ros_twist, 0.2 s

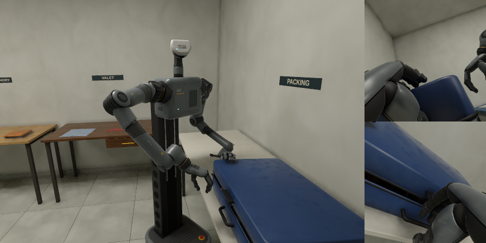R 456 -205 167, 14 10 -99, 78 60 17, 28, tips 17 25 124, 26 69 125, 6 69 125, -15 69 121. L 375 74 162, 55 -75 -37, -43 13 -89, 96, tips 17 10 122, 29 -104 124, 6 -107 125, -18 -107 121. Base. Camera 1067 -859 723, -73 64 -25, 66 75 -2

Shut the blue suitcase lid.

right_twist: {linear: {x: 0.000, y: 0.000, z: 0.000}, angular: {x: 0.00, y: 0.00, z: 0.00}}
right_gripper: {position: 0.028}
right_thumb: {thumb_x: 0.000, thumb_y: 0.000, thumb_z: 0.000}
right_index: {index_x: 0.000, index_y: 0.000, index_z: 0.000}
right_middle: {middle_x: 0.000, middle_y: 0.000, middle_z: 0.000}
right_ring: {ring_x: 0.000, ring_y: 0.000, ring_z: 0.000}
left_twist: {linear: {x: -0.002, y: 0.001, z: 0.009}, angular: {x: 0.00, y: 0.00, z: 0.00}}
left_gripper: {position: 0.096}
left_thumb: {thumb_x: 0.000, thumb_y: 0.000, thumb_z: 0.000}
left_index: {index_x: 0.000, index_y: 0.000, index_z: 0.000}
left_middle: {middle_x: 0.000, middle_y: 0.000, middle_z: 0.000}
left_ring: {ring_x: 0.000, ring_y: 0.000, ring_z: 0.000}
cmd_vel: {linear: {x: 0.000, y: 0.000}, angular: {z: 0.00}}
